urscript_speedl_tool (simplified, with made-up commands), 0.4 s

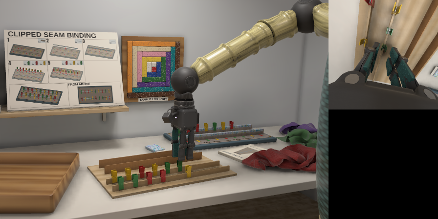R 64 348 1099, 0 100 0, -45 0 89, 28. Base. Camera 1200, 0 19 98, 100 -2 0

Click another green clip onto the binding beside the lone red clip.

speedl(in_tool([-0.001, -0.002, 0.061, 0.00, 0.00, 0.00]), a=5)
rq_move(191)
set_base([0.000, 0.000, 0.000])
